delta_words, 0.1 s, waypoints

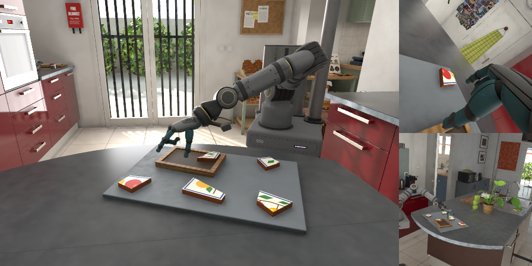R -74 316 697, -34 94 -10, -87 -35 -35, 51, tips 13 -4 105, 12 83 105, 5 36 62. Base. Camera 401, 0 35 94, 100 -1 0

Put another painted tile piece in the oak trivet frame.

R left 20 near 14 tipaway 8 ccw 7 tipleft 3 open 1t500499500i500500500m500500500 B500500500
